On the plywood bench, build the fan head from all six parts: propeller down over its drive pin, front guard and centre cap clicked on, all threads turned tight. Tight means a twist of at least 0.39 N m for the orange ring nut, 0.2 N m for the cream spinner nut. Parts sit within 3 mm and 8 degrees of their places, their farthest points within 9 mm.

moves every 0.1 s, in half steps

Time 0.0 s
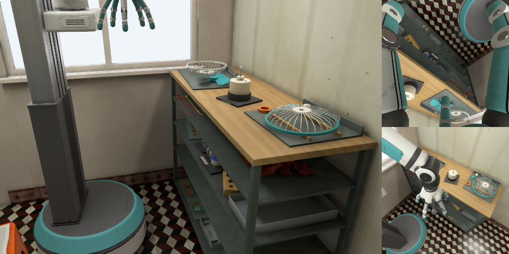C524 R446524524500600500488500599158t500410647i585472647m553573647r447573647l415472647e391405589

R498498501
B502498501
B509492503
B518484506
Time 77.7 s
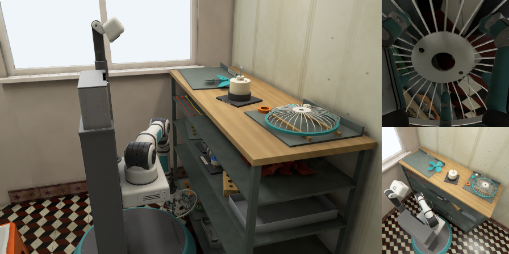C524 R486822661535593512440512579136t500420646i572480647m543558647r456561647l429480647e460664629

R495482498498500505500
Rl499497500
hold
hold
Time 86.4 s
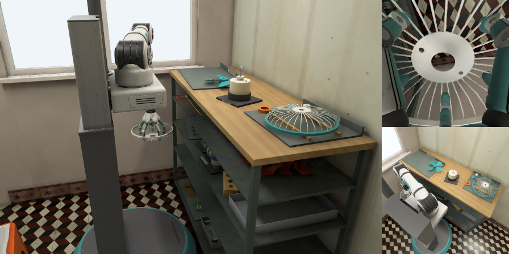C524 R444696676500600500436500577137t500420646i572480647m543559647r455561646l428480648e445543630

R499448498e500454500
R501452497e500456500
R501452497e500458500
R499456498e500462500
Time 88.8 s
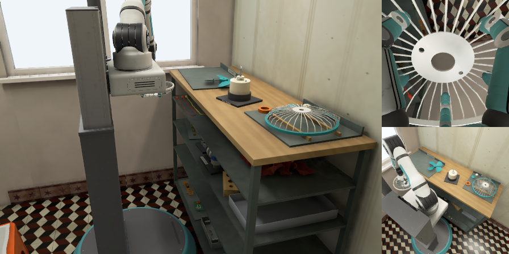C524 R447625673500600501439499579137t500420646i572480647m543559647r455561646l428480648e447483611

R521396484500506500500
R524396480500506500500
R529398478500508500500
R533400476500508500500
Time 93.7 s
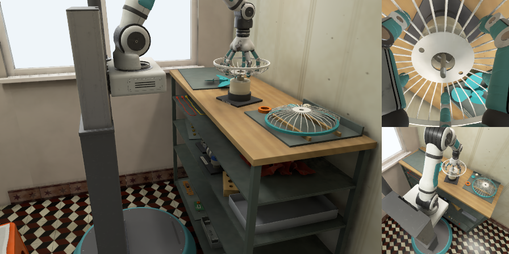C524 R559579595500600504472496596137t500420646i572480647m543559647r455561646l428480648e482459557

R499508498
R497508499
R497506499
R498506496
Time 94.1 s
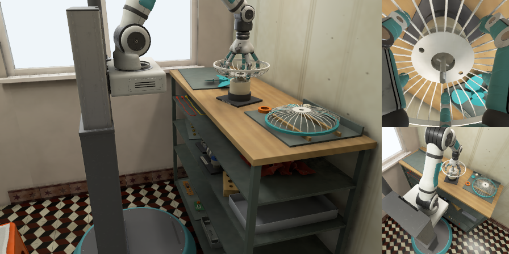C524 R558582595500600504472496596137t500420646i572480647m543559647r455561646l428480648e483459558

R498508496
R498508496
R499508498
R499506498
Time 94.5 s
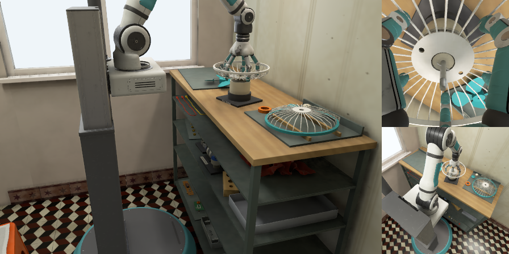C524 R558584595500600504472496596137t500420646i572480647m543559647r455561646l428480648e484460559

R499506498
R498506496
R498508496
R498508496
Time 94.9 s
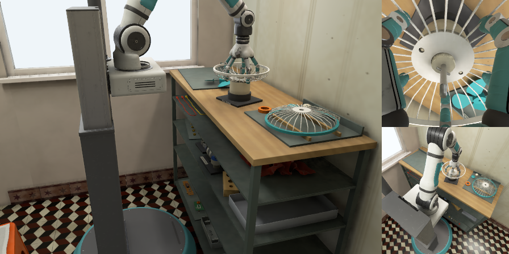C524 R559587595500600504472496596137t500420646i572480647m543559647r455561646l428480648e486461559

R499508498
R499504498
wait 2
R497500497t500503501i501497500m502504500r499501501l498496500
Rt500497501i506495500m505508500r496505501l493495500
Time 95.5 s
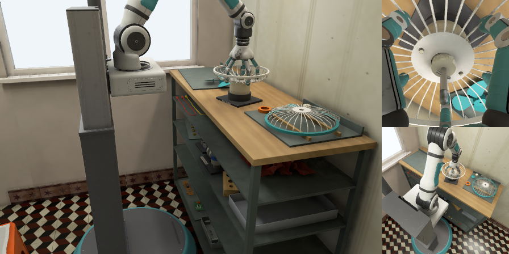C524 R559588595500600504472496596137t500420646i572480647m543559648r455562646l428480648e486461559

Rt500493501i511493500m508512500r493510501l488493500
Rt500492500i513493499m509513498r493511499l487493498
Rt500493499i513493498m507510498r494509499l487493497
Rt500493498i510494497m504507498r497506499l490494496
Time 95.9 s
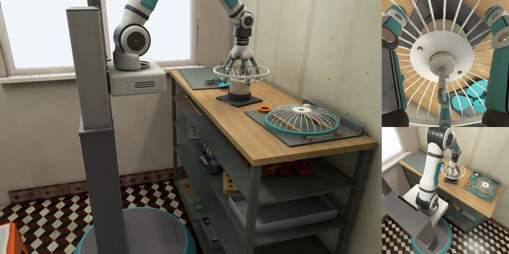C524 R558588595500600504472496596158t500414647i584475647m553572647r447572647l418475648e486461560

Rt500494498m501503499l491494497
R499500494t500494498i504495498m499499500r501500500
Rr502498500l496495498
Ri502496498
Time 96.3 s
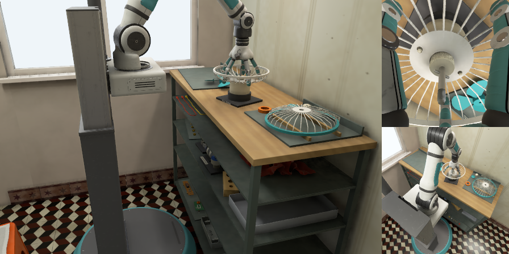C524 R558589595500600504472496596158t500408646i588472646m554573646r446573646l411472646e486461560

Rt500498499i500496499m499499501l499496499
R499498494t500499499r501499500l500496499
R498498496i500496499r501499501
Rt500499500m498499501l501496499
R498496496i499496500
R499496498t500500501l501497499
Rt500501500r502500500
Ri499497500l501497500
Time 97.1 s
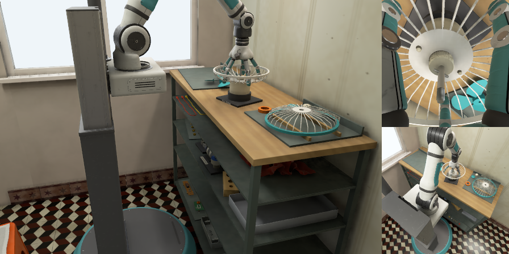C524 R558588596500600504472496596158t500408646i587471646m553572647r447572647l413471645e486461560

Rt500502500
Rt500502501i498498500l501498500
hold
Rt500491495i506498497m503504498r497504498l494498497
Rt500491495
Rt500491495m503504498r497504498
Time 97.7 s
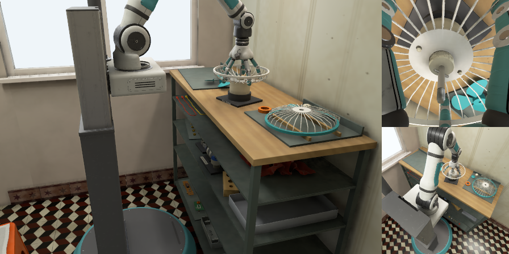C524 R558588596500600504472496596158t500402642i590471645m556575646r445575645l410471644e486461560

Rt500491495i506497497m501503498l494496497
Rt500491494i505496497m500501499r501500500l495496497
Rt500492494i505495497m499499500r501498501l496495497
Rt500494495m499499501l499496498
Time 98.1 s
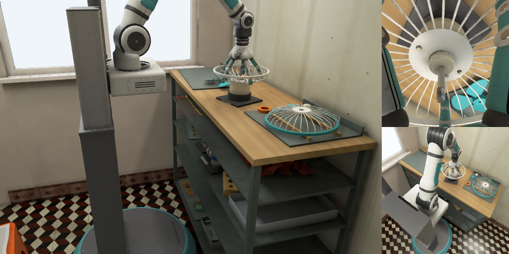C524 R558588596500600504472496596158t500392636i595469643m556575645r444575645l406469642e486461560

R498498496
hold
hold
R498494496
R497492497
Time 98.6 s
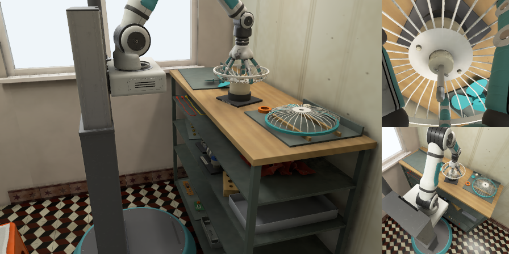C524 R558588596500600504472496596158t500389633i595468642m556575645r445574645l407468642e486461560

R498486496
R498482496
R498478496i502500498m499500500r501500500l497501499
R498478496i503501498l496502498
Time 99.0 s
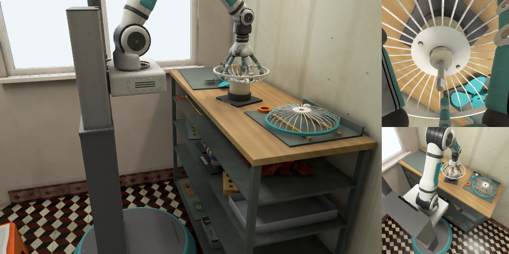C524 R558584596500600504472496596158t500389633i596467641m555575646r445574646l405467641e484460559

Rl497502499
R499494498i501501499r500501500
hold
hold
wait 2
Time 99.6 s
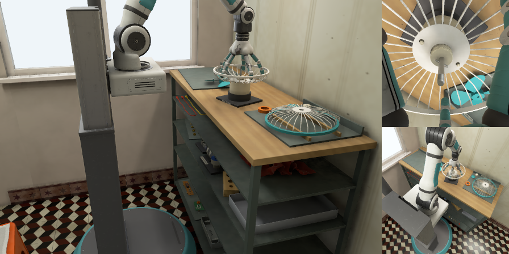C524 R558583596500600504472496596158t500389633i598468640m555574646r445575645l402469640e484460559

hold
R498486496t500524513i484505507m496496501r504495501l516505507
R498472496t500528513i481506507m494493501r506492501l519506507
R498454496500494500500t500527510i481506505m493491501r507491501l519506505
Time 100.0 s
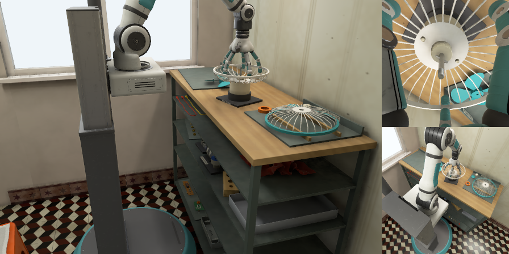C524 R558580596500600504472496596156t500412645i583473646m550569647r450568647l417473646e482459558

R498442496500486500500t500515503i486504502m493491500r507492500l514504502
R501436493500478500500t500508501i488504501m494491500r506492500l512503501
R505440487497472499500t500504500i489504500m494491500r506491500l511503500
R514452467497470499500t500503500i489504500m494492500r506491500l510503500
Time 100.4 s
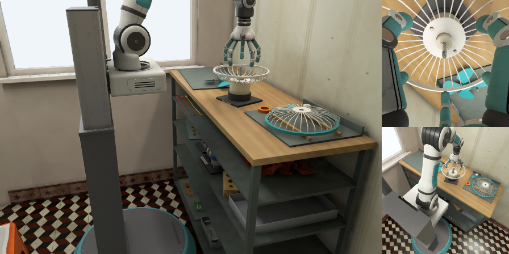C524 R559567594500600503455497589131t500424647i568478647m542558647r458558647l432478647e477456555

R522468443500470500500t500504500i490503500m493491500r507491500l510503500
R532482421500470500500t500506500i490503500m493491500r507491500l510504500
R540492409497472499500t500509500i489503500m494491500r507491500l511504500
R542498404497472499500t500510500i489503500m494491500r507491500l511504500
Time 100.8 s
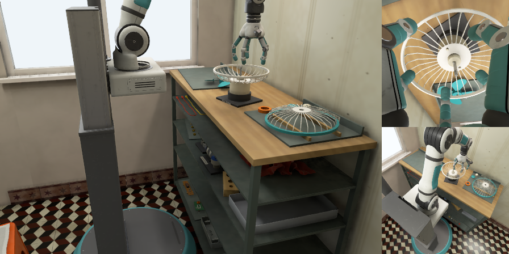C524 R567564577500600502437498577108t500432647i556482647m535547647r466547647l444482647e478456551

R542502404499470498500t500510500i489504500m493491500r507490500l511503500
R541506402499470498500t500510500i489504500m493491500r507490500l511503500
R539510403497470499500t500509500i489504500m493491500r507490500l511503500
R538518410497470499500t500509500i489503500m493491500r506491500l511504500
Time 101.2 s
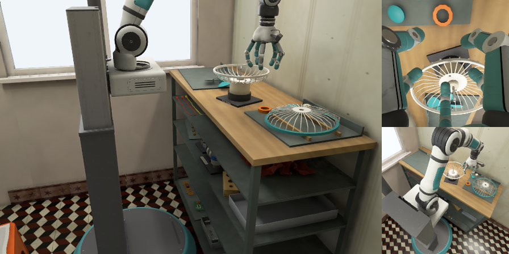C524 R576566556500600502421499561081t500444647i543486647m527537647r474536647l457486647e484458546

R534528421497470499500t500510500i495502500m497495500r503496500l505502500
R526540442497472499500t500510500i496501500m497496500r502497500l505502500
R514552463497472499500t500511500i498501500
R505570482499476498500t500502499i497501499m498497499r502497499l503501499
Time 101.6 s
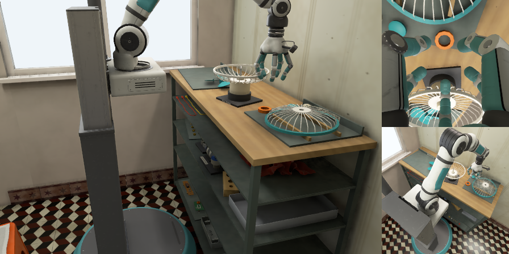C524 R581576545499600500410499543066t500457647i538488647m523532647r477532647l463488647e492462543

R500586496499482498500t500504499i492503498m495493498r505493498l508503498
R497594503499490498500t500503500i499500500m500500499r501500500l500500499
R493592508t500502500i499500500m499499500r501499500l502501500
R491578513t500506499i495501499m497496499r503496499l505502499
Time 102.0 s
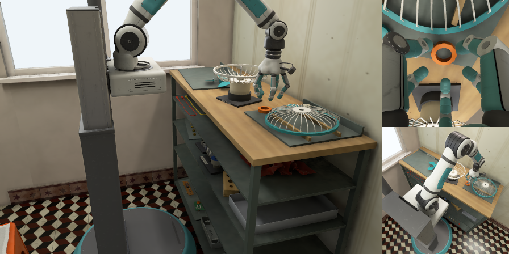C524 R580596546500600500407500537060t500459647i535489646m521529646r479529646l466489646e500468543

R490562516t500502500i502499501m501502501r498502501l498499501
R490544516i503499501
R491526513m503504501r497504501l495498501
R494510507
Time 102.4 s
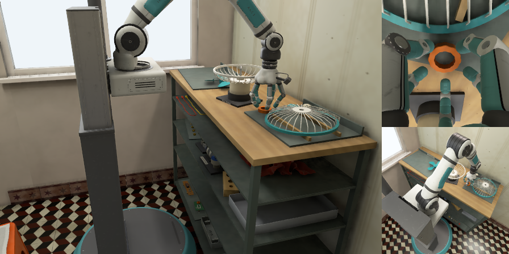C524 R579605550500600500407500537061t500461647i536488647m522531647r478531647l464488647e505472545

Ri501500500
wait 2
R499500498
R500504500
R500506500
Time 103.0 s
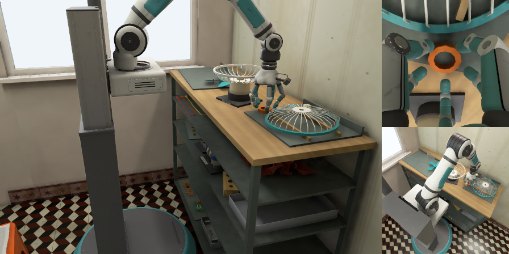C524 R579605550500600500407500537062t500461647i537488647m523531647r477531647l463488647e505472545

R500508500
R499508498
R499506498
R497506499
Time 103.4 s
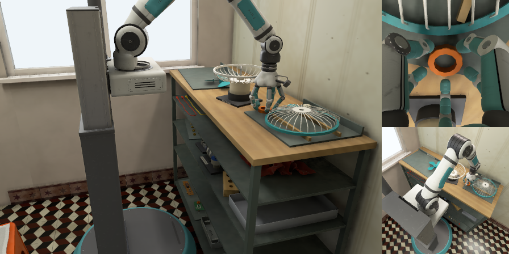C524 R579607550500600500407500537062t500461647i537488647m523531647r477531647l463488647e506473545

R497506499
R497506499
hold
hold
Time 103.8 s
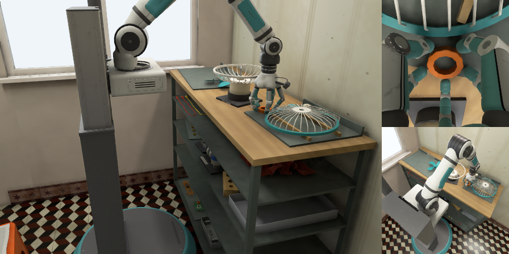C524 R579609550500600500407500537062t500461647i537488647m523531647r477531647l463488647e507474545

hold
Rt500503500i496501500m498497500r502497500l503501500
Rt500505500i495502500m497496500r503496500l505502500
Rt500505500i495502500m497496500r503496500
Rt500505500i495502500m497496500r503496500l505502500
Rt500505500i499500500m497496500r500499500l501500500
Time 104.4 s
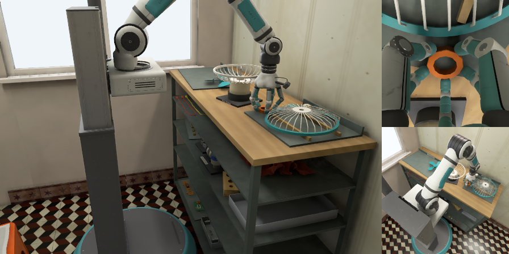C524 R579609550500600500407500537052t500466647i533490647m520527647r480528647l467489647e507474545

Rt500501499i497501499m499498499r501498499l502501499
Rt500506497i489503496m494492496r507491496l510503496
Rt500512495i481506492m490485492r512484492l518506492
Rt500516494i478507489m487482490r514481490l522507490
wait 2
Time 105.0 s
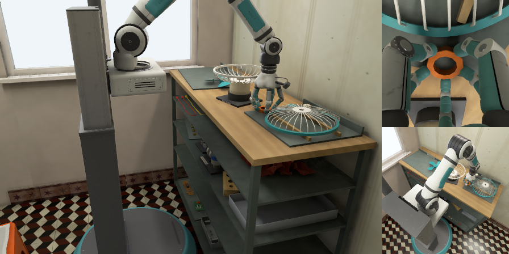C524 R579609550500600500407500537049t500468646i531491646m519526646r481527646l469490646e507474545

Ri479506490
R499492498
R501480497
R502464495
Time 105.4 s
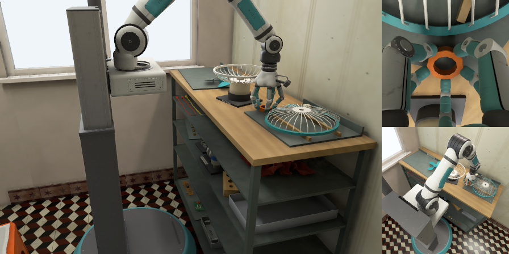C524 R579606550500600500407500537049t500468646i531491646m519526646r481527646l469490646e506473545

R502446490
R503428488
R504412485
R503402488500498500500
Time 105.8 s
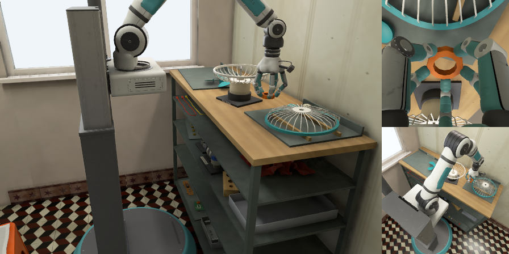C524 R580590547500600500407500537049t500468646i531491646m519526646r481527646l469490646e499467544

R502398495500494500500
R498404501501488502500
R497416503501484502500
R490432518500482500500
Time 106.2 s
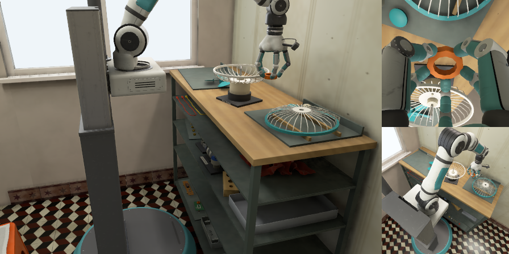C524 R580571548500600500404500528049t500468646i531491646m519526646r481527646l469490646e490461543

R480448538500482500500
R467460562498480501500
R460472580500480500500i478505490m488483491r512481490l520508491
R456480591500482500500
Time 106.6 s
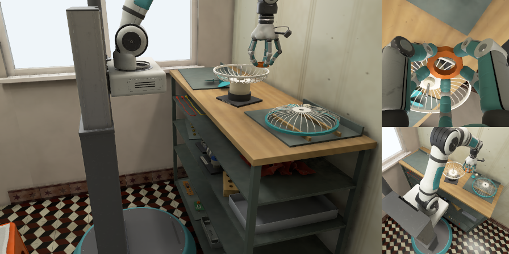C524 R573563562500600500401500514049t500468646i531490646m519526646r481527646l469490646e483458547

R455486593501482502500
R455490593501480502500
R455494593502480499500
R458502585502482499500
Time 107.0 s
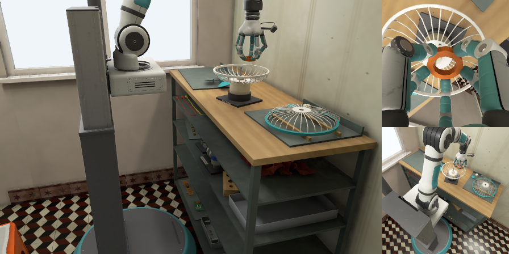C524 R564561583500600500400500499049t500468646i531490646m519526646r481527646l469490646e477456552

R463512572501482502500
R473528552501482502500
R485546529502482499500
R492558510502480499500
